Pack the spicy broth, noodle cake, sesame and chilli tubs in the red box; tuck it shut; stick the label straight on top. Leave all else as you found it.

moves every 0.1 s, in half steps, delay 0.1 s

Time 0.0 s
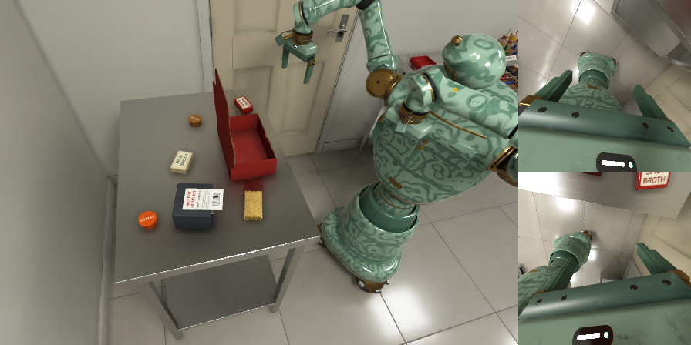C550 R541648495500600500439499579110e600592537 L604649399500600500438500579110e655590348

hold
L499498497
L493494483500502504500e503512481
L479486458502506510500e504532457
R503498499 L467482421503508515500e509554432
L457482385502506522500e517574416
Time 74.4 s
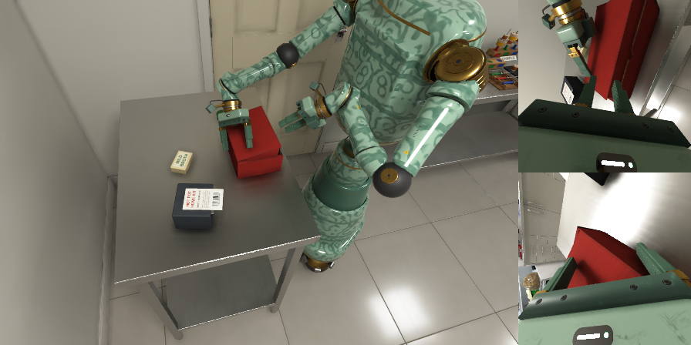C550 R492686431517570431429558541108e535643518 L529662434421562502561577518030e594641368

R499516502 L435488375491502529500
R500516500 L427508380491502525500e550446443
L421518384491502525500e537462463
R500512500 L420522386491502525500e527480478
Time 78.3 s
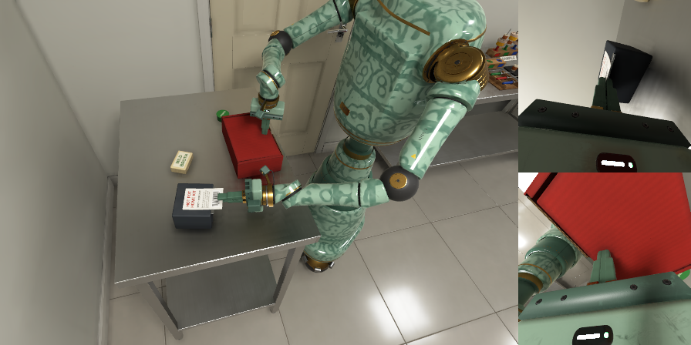C550 R515683451500600500401500512000e527634522 L480682375401512496512599500000e598642365

hold
hold
R490460497 L500488500502500492500
R472420492 L498474499501500485500
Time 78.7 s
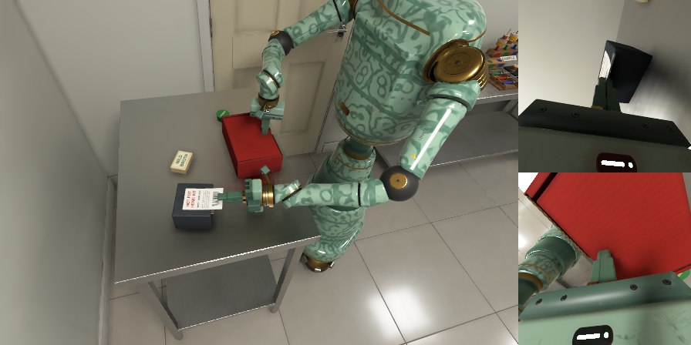C550 R514680451500600500401500512000e526632522 L480682375401514496514599500000e598641364

R434410479 L497466501500500482500
R404434468e486450445 L499464502500500482500
R403456465e497462437 L499452502501502485500
R422472472e501470446 L501438503
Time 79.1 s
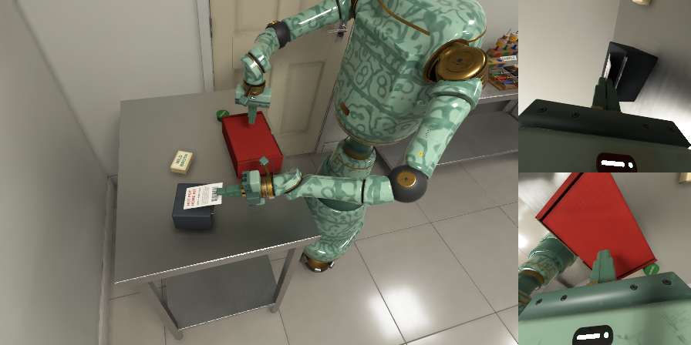C550 R500666446501600500401501513000e522623516 L480675375403525496525597500000e597634359

R456484486 L512430524502498496500
L525432552501494498500
L537454585500490500500
L544484605500488500500e490524519
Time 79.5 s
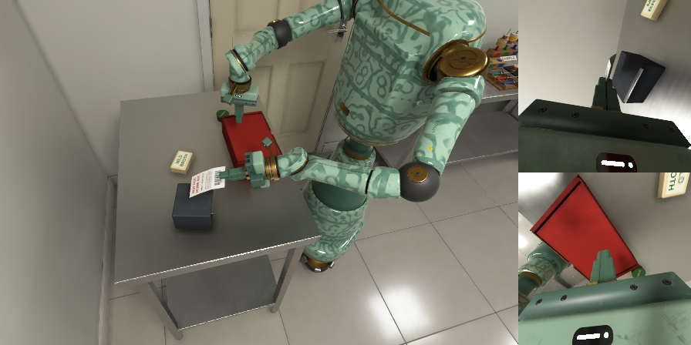C550 R492664444501600500401501512000e523618508 L483662382404527494527596501000e597624353

L548498615500488500500e483544536
L549500618501486503500e481556549
L550500616501486503500
L551500617501486503500
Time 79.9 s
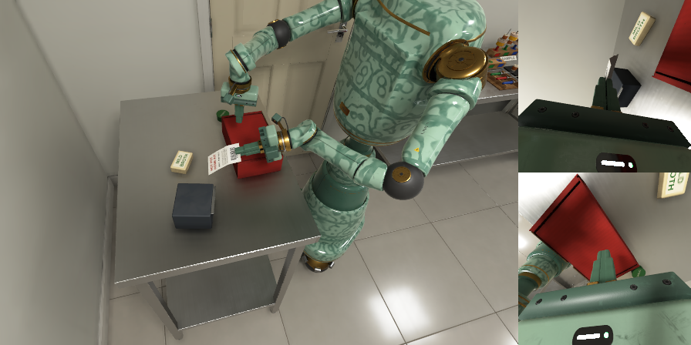C550 R492664444500600500401500513000e523618508 L493661406405527485527596504000e594632359

L550500615499486502500
L550500615499486502500
L550500612500488500500e490564605
L546502606502488501500e495554604
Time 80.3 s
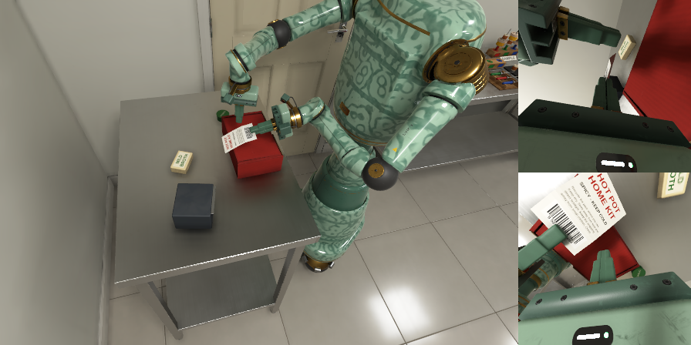C550 R492664444500600500401500513000e523618508 L504662430406527477526596506000e591647377

L536510582499490502500e502540587
R500498500 L527520557499492502500e505528564
L513516527e504512531
L504506509
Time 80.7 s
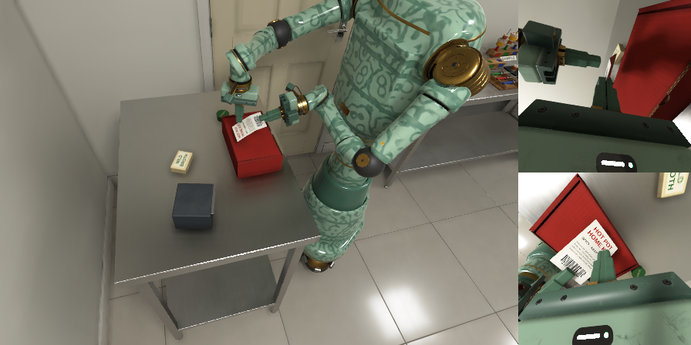C550 R492664444500600500401500513000e523618508 L511664446408526471525597508000e591656395

hold
hold
hold
hold
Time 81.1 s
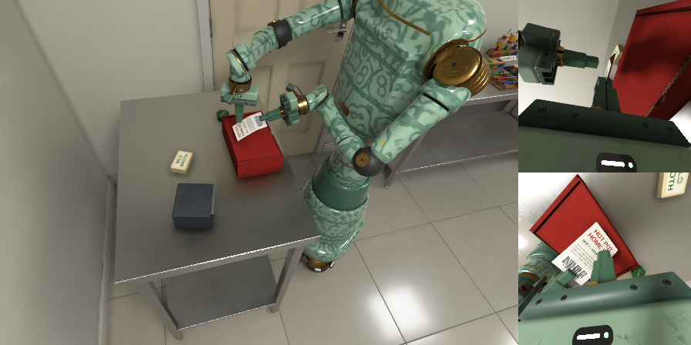C550 R492664444500600500401500513000e523618508 L511664446408526471525597508000e591656396

hold
L501500498
hold
hold
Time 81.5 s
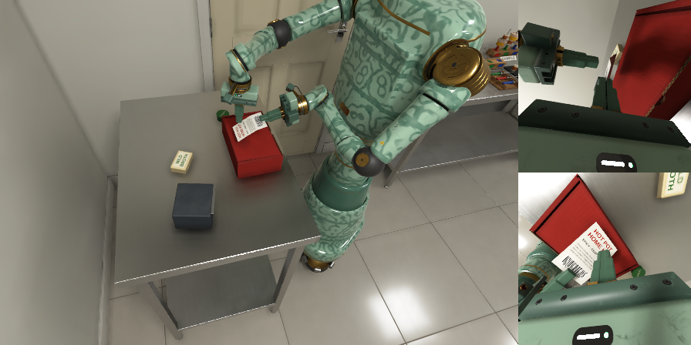C550 R492664444500600500401500513000e523618508 L511664446408526471525597508000e591656396

hold
L500514500
L502528501
L506534501
R502504501 L510532503
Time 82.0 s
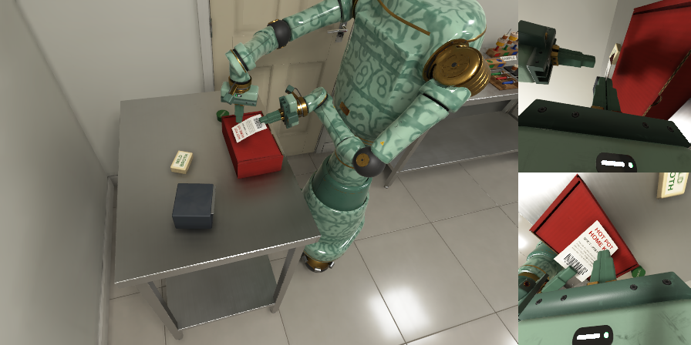C550 R492664444500600500401500513000e523618508 L511668446408526471524597508000e592657396

R506534501 L513530505
R510564503 L513530505
R512570504 L512532504
R508560502 L508528502
